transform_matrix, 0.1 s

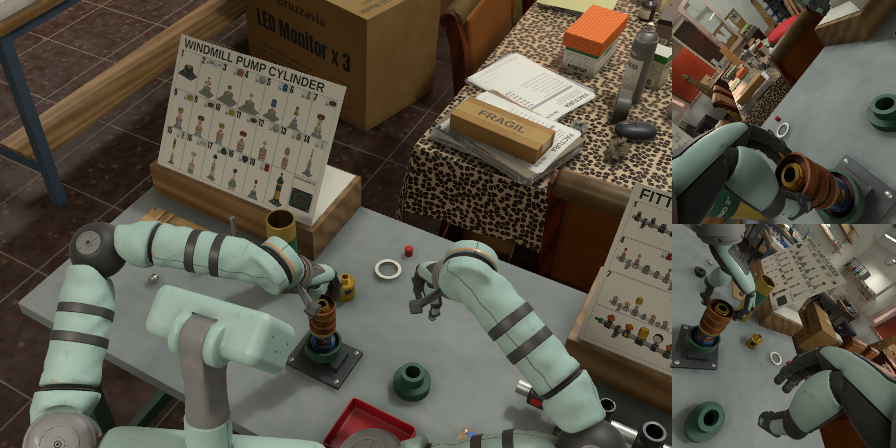R 419 -303 240, 0 0 -100, 94 35 0, 33, tips 13 17 104, 20 62 106, 5 62 105. L 466 -119 167, 0 0 -100, -85 53 0, 44, tips 12 -11 105, 20 -67 105, 5 -67 105. Base. Camera -414 -245 1214, 72 8 -69, 10 -100 -1
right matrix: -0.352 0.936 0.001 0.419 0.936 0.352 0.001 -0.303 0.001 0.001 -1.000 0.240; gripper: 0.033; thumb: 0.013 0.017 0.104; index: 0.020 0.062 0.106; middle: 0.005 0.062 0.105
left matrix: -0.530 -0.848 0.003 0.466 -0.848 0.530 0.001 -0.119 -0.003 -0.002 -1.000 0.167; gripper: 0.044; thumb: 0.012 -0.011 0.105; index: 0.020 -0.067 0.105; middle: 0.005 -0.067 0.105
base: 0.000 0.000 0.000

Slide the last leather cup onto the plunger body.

right matrix: -0.352 0.936 0.001 0.419 0.936 0.352 0.000 -0.303 0.000 0.001 -1.000 0.240; thumb: 0.013 0.016 0.104
left matrix: -0.530 -0.848 0.003 0.466 -0.848 0.530 0.001 -0.120 -0.003 -0.002 -1.000 0.167; thumb: 0.012 -0.009 0.105; index: 0.020 -0.068 0.105; middle: 0.005 -0.068 0.105
